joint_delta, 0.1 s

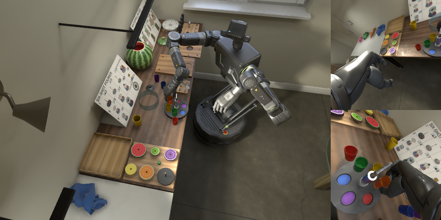R joints 110 18 -97 96 63 -78 80, 567 3 82, -1 0 -100, 100 3 -1, 20, tips 15 22 125, 15 69 125, 6 45 62, -10 42 56, -22 41 51. L joints 127 70 -67 107 90 -103 37, 435 351 319, 0 0 -100, -100 0 0, 33, tips 15 -13 125, 15 -80 126, 6 -43 74, -10 -41 66, -22 -39 59. Torso joints 174. Base. Camera 982 817 1314, -23 -50 -83, -89 46 -3

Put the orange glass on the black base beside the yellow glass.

R500503500505500499501485t501514497i502486497m500499501r500500500l500500500 L500500500500500500500501t500500500i500501500m500500500r500500499l500500500 B500500500
